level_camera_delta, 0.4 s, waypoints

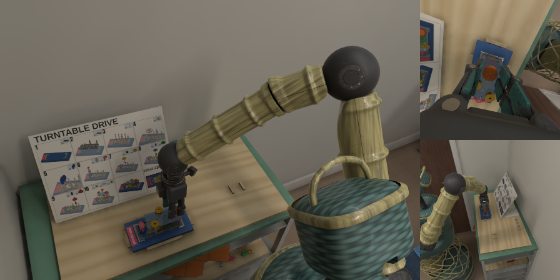R -40 941 620, 0 100 0, 44 0 -90, 34. Camera 1059, 6 71 70, 100 -8 0

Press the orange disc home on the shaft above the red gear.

R500490500500460500500
